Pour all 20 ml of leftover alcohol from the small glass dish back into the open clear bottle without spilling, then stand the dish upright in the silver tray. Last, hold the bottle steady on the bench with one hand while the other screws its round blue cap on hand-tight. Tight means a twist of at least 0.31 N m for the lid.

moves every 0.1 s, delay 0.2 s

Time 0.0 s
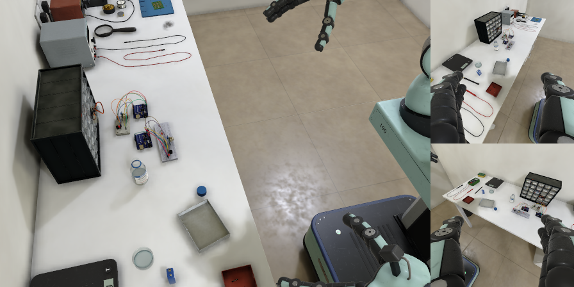C552 R550639463436557449436499577152t500408677i515590678m485590678e663550469 L544653310444557561572497569152t500592677i515409678m485409678e651561290

hold
R496501500500501500500t500504500i500497500m500497500
R489502499500502499500t500507500i500493500m500493500
R477503497500505499500t500510500i500490500m500490500
R466505496500508498500t500510500i500489500m500489500
R457508495501509498500t500509500i500489500m500489500
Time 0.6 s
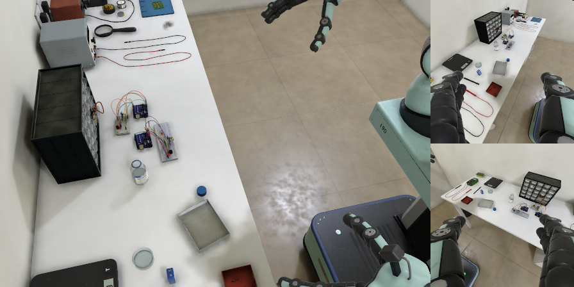C552 R547640463436558450438499579149t500413677i515585679m485585679e661550470 L544653310444557561572497569152t500592677i515409678m485409678e651561290

R451510493501510498500t500508500i500489500m500489500
R449512490501511498500t500506499i500490499m500490499
R450513488501512498500t500506499i500490499m500490499
R451515486500512498500t500506500i500489500m500489500
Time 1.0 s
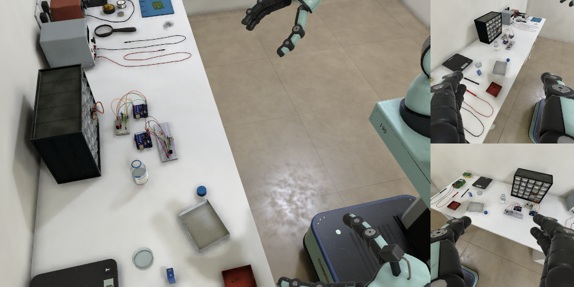C552 R528644460432560459449501586124t500425677i515571679m485571679e650551474 L544653310444557561572497569152t500592677i515409678m485409678e651561290

R452518484500511498500t500507500i500489500m500489500
R453520482501511498500t500508500i500489500m500489500
R454521480501511498500t500509500i500495500m500495500
R456522478501511498500t500509500i500495500m500495500e450522512
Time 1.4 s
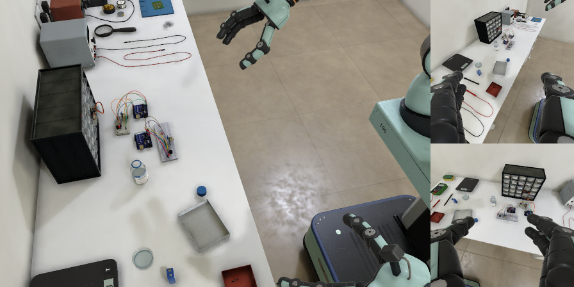C552 R507651455429563470463502593104t500432677i515559678m485559678e632555480 L544653310444557561572497569152t500592677i515409678m485409678e651561290

R457523478501511498500t500509500e449526511
R457524478501511498500t500499500i500497500m500497500
R460526474500510498500t500506500i500491500m500491500
R463528472501510499500t500499500i500499500m500499500
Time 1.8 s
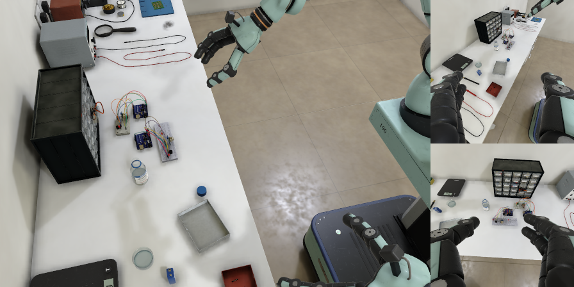C552 R489662446427567482478502598088t500443677i515553678m485553678e611564484 L544653310444557561572497569152t500592677i515409678m485409678e651561290

R464530472501510499500t500504500i500501500m500501500
R466532472501509499500t500502500
R468534471500509498500
R470535470500509498500e457536474
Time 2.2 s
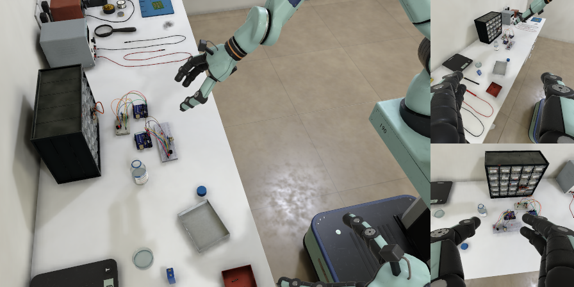C552 R473674435428569493492502600084t500444677i515551678m485551678e589576481 L544653310444557561572497569152t500592677i515409678m485409678e651561291

R472536470501509499500e460538470
R475537469501509499500e464538466
R477538468501509499500e467539462
R478539468501509498500
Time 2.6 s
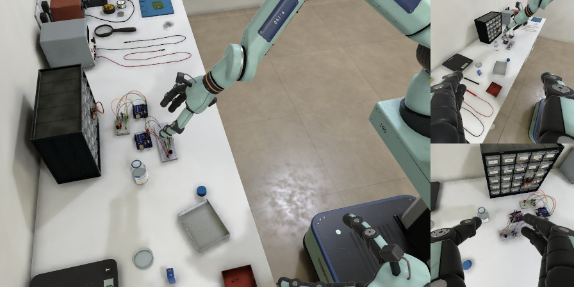C552 R460690423430571502505502600084t500446677i515552678m485552678e571591470 L544653310444557561572497569152t500592677i515409678m485409678e651561290

R480541469501509498500
R483539470500508499500
R485536472500507499500
R488528478501506500500
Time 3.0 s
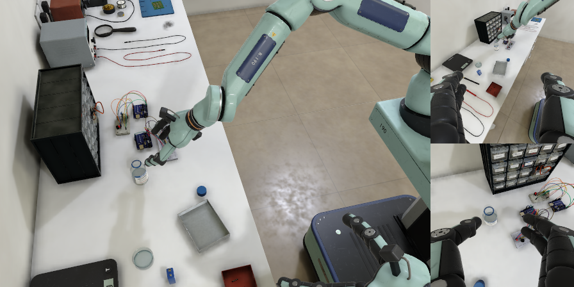C552 R451707410434574512518500598084t500446677i515552678m485552678e558608453 L544653310444557561572497569152t500592677i515409678m485409678e651561290

R492520485501504500500
R496510491500502500500
R498504497
hold
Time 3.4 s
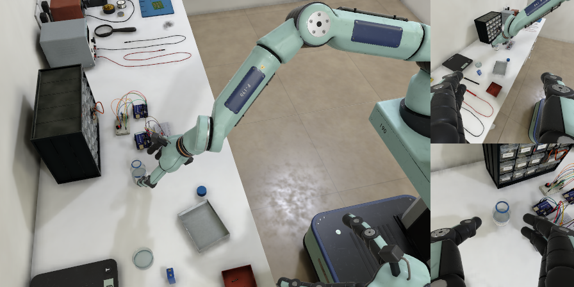C552 R447717402436574518526499597084t500446677i515552678m485552678e553622439 L544653310444557561572497569152t500592677i515409678m485409678e651561290

hold
R500501500i500499500m500499500
R495505502t500504500i500496500m500496500
R490511503t500505500i500495500m500495500
R486516504t500505500i500495500m500495500
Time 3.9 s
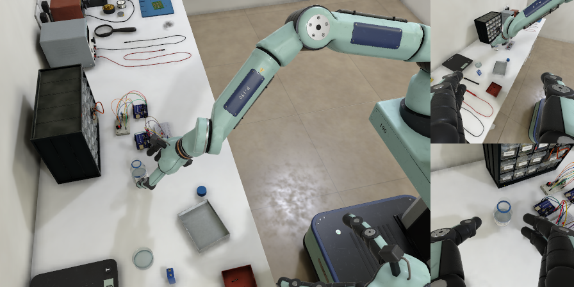C552 R447718402436574517526500597084t500446677i515552678m485552678e553624438 L544653310444557561572497569152t500592677i515409678m485409678e650561290

R485517505t500505500i500495500m500495500
R487515504t500505500i500495500m500495500
R491511503t500505500i500495500m500495500
R495505502t500505500i500495500m500495500
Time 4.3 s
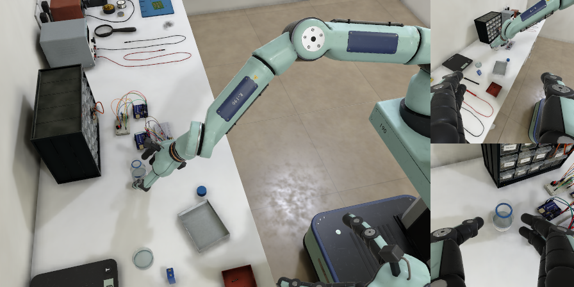C552 R441724403436575518526500597074t500451677i515547678m485547678e551632437 L544653310444557561572497569152t500592677i515409678m485409678e651561290

Rt500505500i500495500m500495500
Rt500505500i500495500m500495500
Rt500505500i500495500m500495500
Rt500505500i500495500m500495500
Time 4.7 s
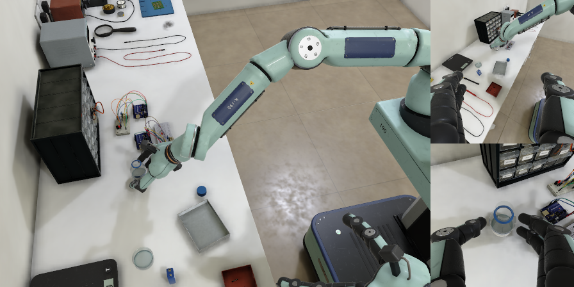C552 R439727404436575517526500597062t500457677i515541678m485541678e551636436 L544653310444557561572497569152t500592677i515409678m485409678e651561290

Rt500505500i500495500m500495500
Rt500505500i500495500m500495500
Rt500506500i500495500m500495500
Rt500506500i500495500m500495500
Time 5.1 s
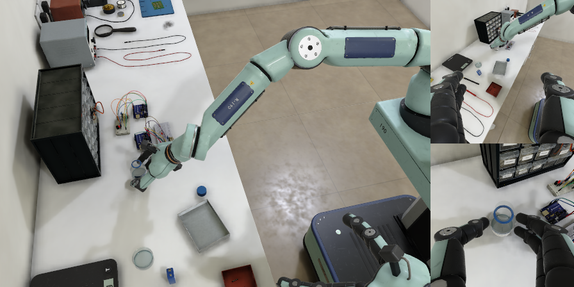C552 R439727404436574517526500597051t500462677i515536678m485536678e551636436 L544653310444557561572497569152t500592677i515409678m485409678e650561290

Rt500506500i500495500m500495500
Rt500500499i500500499m500495500
Rt500506498i500496499m500496499
R500499500t500512497i500492498m500493498
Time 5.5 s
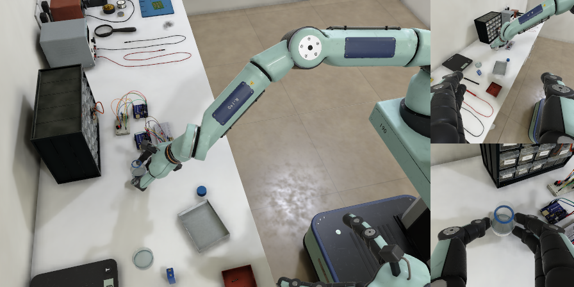C552 R439727404436574517526500597042t500467677i515532678m485531678e551636436 L544653310444557561572497569152t500592677i515409678m485409678e650561290

R501494500t500517495i500488497m500490497
R503486501
R509477503i500487497m500488496
R517473506500499500500
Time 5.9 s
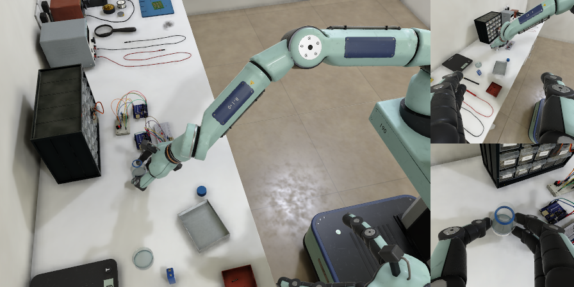C552 R439726404436574517526500597039t500469677i515531678m485530678e551635436 L544653310444557561572497569152t500592677i515409678m485409678e650561290

R527479509500498500500e507463524
R535489512500498500500
R540496514500498499500
R544499516500497499500
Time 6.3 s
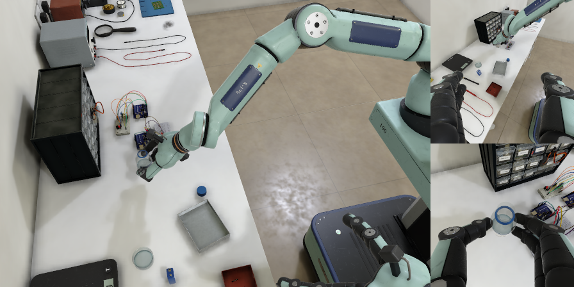C552 R446716406435574516524500597039t500469676i515531678m485530678e553622443 L544653310444557561572497569152t500592677i515409678m485409678e650561290

R547500517500497499500
R550501517500497499500e514472524
R551502517500497499500e513477524
R548508516e510485520
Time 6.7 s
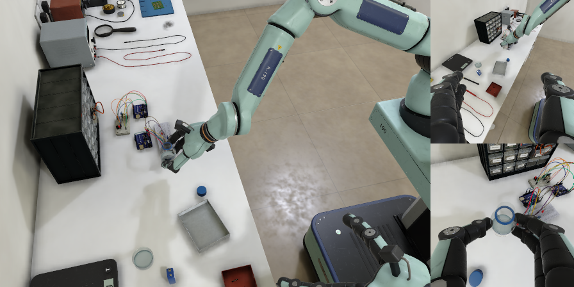C552 R464715412434574514520500598039t500469676i515531678m485530678e558608452 L544653310444557561572497569152t500592677i515409678m485409678e650561290

R540516514500498500500
R526523509
R514524505
R506520502500500499500
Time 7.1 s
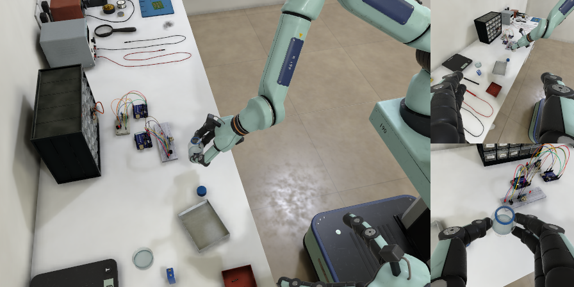C552 R484718419433574511516500599039t500469676i515531678m485530678e562601461 L544653310444557561572497569152t500592677i515409678m485409678e650561290

R502512501
R501505500
hold
hold
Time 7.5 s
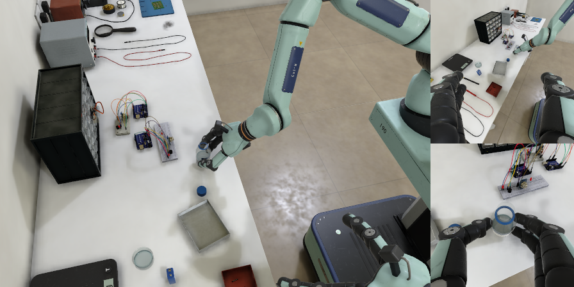C552 R488727420434574511516500599039t500469676i515531678m485530678e560606462 L544653310444557561572497569152t500592677i515409678m485409678e650561290

Rt500513496i500489497m500490497
R500500500t500506499i500495499m500495499
R500499500t500499500i500500501m500500501
Ri500501500m500501500
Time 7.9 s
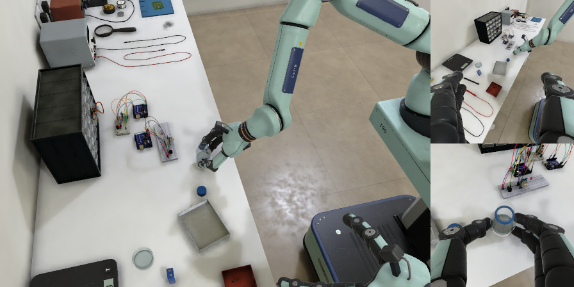C552 R488727420434574511516500599039t500469676i515531678m485530678e560606462 L544653310444557561572497569152t500592677i515409678m485409678e650561290

R500498500
Rt500500499i500501499m500501499
Rt500499500i500502500m500502500
R500498500t500494500i500506500m500506500
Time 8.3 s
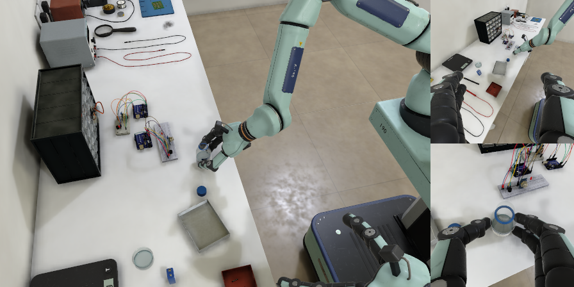C552 R488726420434574511516500599043t500467677i515533678m485532678e560605462 L544653310444557561572497569152t500592677i515409678m485409678e650561290

R503493500t500489500i500509500m500509500
R508487499t500488500i500511500m500511500
R515478497t500488500i500511500m500512500
R518470495t500489500i500512500m500512500
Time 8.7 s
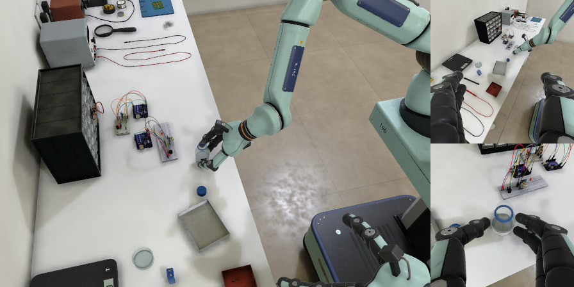C552 R488725420434574510516500599052t500462676i515537678m485536678e561604462 L544653310444557561572497569152t500592677i515409678m485409678e650561290

R514462489500498499500t500489500i500512500m500512500e518470501
R507460483501495499500t500489500i500511500m500511500
R494464473501494499500i500507500
R484473464500493498500t500496500
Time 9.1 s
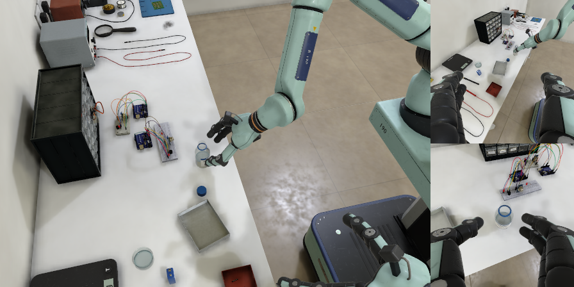C552 R495713417434574509515500599080t500448676i515551678m485550678e567594462 L544653310444557561572497569152t500592677i515409678m485409678e650561290

R477485459500492498500
R475496458500492498500
R475501456500492498500e485519481
R475502455500491499500
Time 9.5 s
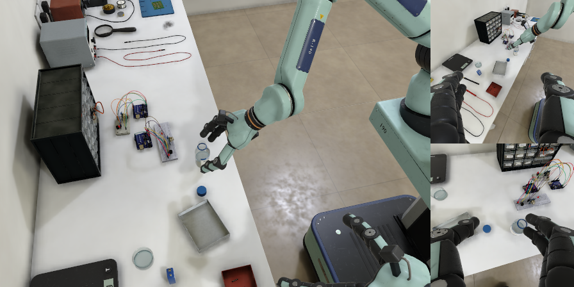C552 R489701403435576503504499600093t500441676i515557678m485557678e569588457 L544653310444557561572497569152t500592677i515409678m485409678e650561290

R475502456500490499500
R475503456500490499500
R475504457500490499500
R476507457499491498500
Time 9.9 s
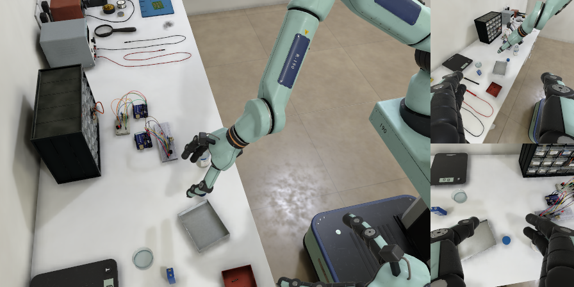C552 R479702384437578495491499600094t500441676i515557678m485557678e563597447 L544653310444557561572497569152t500592677i515409678m485409678e650561290

R476512458499491498500e486536478
R476517459500491499500e486542477
R477520460500492500500
R478520461500493500500
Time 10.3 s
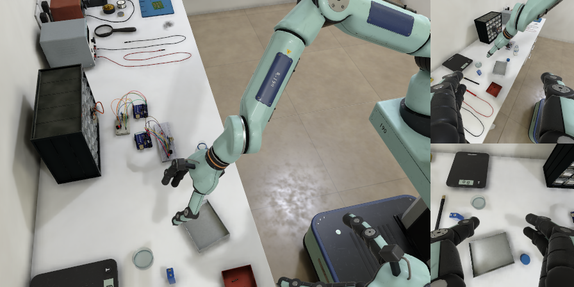C552 R468705365441580487478500598094t500441676i515557678m485557678e557609437 L544653310444557561572497569152t500592677i515409678m485409678e651561290

R480519464500494500500
R482518469499495500500
R486514477499496500500
R491510485
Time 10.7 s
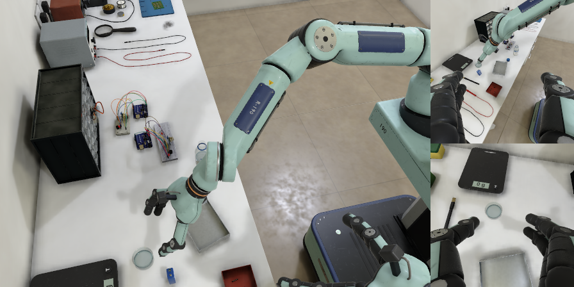C552 R459714349444581481467499595094t500441676i515557678m485557678e554628424 L544653310444557561572497569152t500592677i515409678m485409678e651561291

R495504492
hold
hold
hold
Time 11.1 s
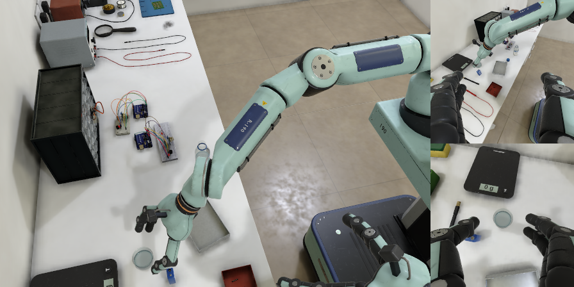C552 R455718341446581479464500593094t500441676i515557678m485557678e554639416 L544653310444557561572497569152t500592677i515409678m485409678e651561290

R498505500t500504500i500497500m500497500
R496511499t500506500i500495500m500495500
R493517497m500495500
R491521497t500505500i500495500m500495500
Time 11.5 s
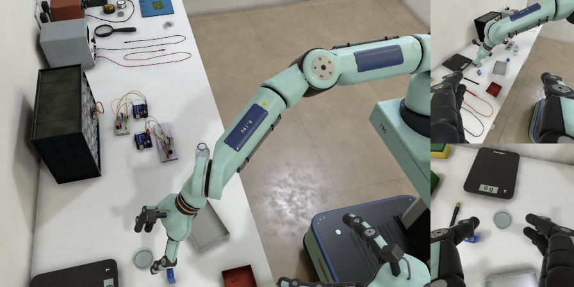C552 R454719341445581479464500593093t500442676i515557678m485557678e554640415 L544653310444557561572497569152t500592677i515409678m485409678e651561290

R492521497t500505500i500495500m500495500
R493517498i500495500m500495500
R495511497t500505500i500495500m500495500
R496509498t500505500i500495500m500495500
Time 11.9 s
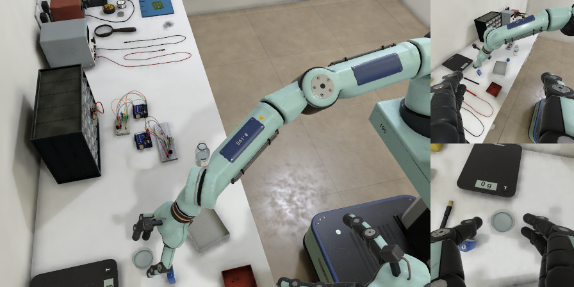C552 R451727340446581479464500593080t500448676i515551678m485551678e556650409 L544653310444557561572497569152t500592677i515409678m485409678e651561290

Rt500505500i500495500m500495500
R499502500t500505500i500495500m500495500
Rt500505500i500495500m500495500
Rt500505500i500495500m500495500
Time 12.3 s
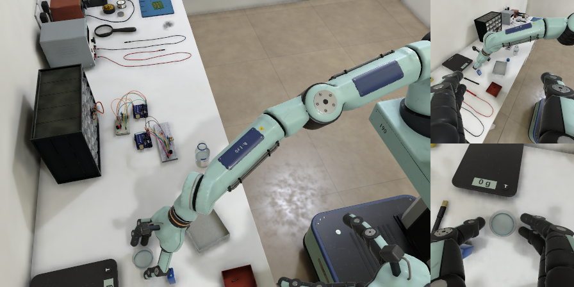C552 R449730340445581479464500593069t500454677i515546678m485546678e558656404 L544653310444557561572497569152t500592677i515409678m485409678e651561290

Rt500505500i500495500m500495500
Rt500505500i500495500
Rt500505500i500495500m500495500
Rt500505500i500495500
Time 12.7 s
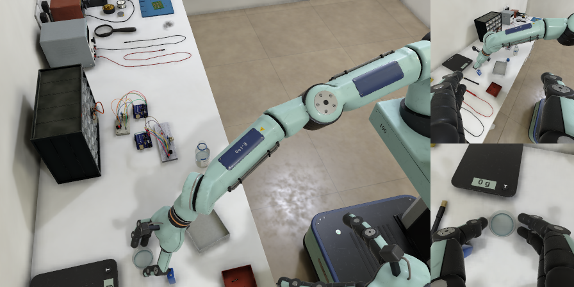C552 R449731340445581479464500593060t500460677i515540678m485543678e559656404 L544653310444557561572497569152t500592677i515409678m485409678e651561290

Rt500505500i500495500m500495500
Rt500499500i500499500
Rt500499500m500495501
Rm500495500
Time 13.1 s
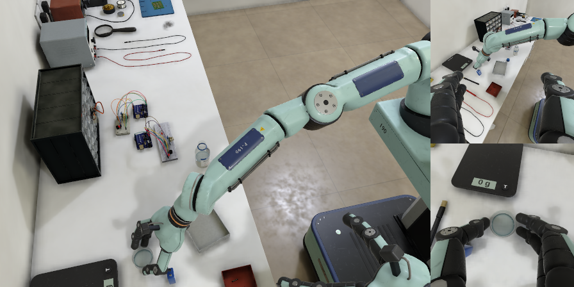C552 R449731340445581479464499593052t500464677i515536678m485540678e559656404 L544653310444557561572497569152t500592677i515409678m485409678e651561290

Rm500495500
Rm500495500
Rm500495500
R501501499m500495500
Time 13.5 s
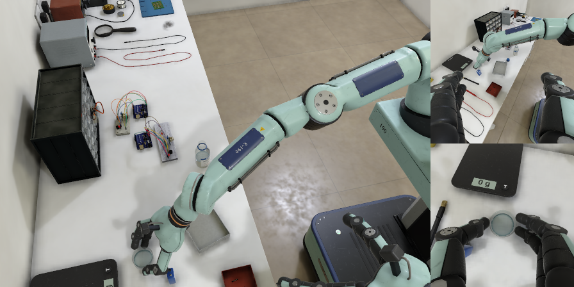C552 R449730340445581479464499593051t500463677i515537679m485537678e559656404 L544653310444557561572497569152t500592677i515409678m485409678e651561290

R501500499m500495500
Rt500502499i500498499m500499499
Rt500507498i500494499m500496499
Rt500512497i500491498m500493498
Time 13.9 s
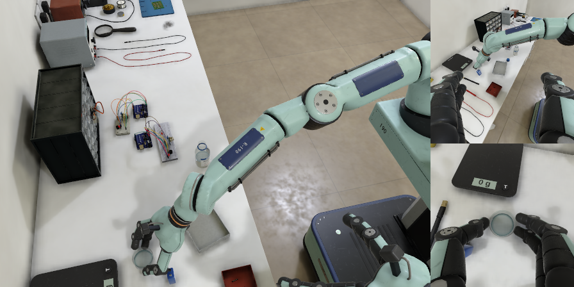C552 R449730340445581479464500593050t500463677i515536678m485535678e558656404 L544653310444557561572497569152t500592677i515409678m485409678e651561290

Rt500513497i500491498m500491498
Ri500491498
Ri500490498m500490498
hold
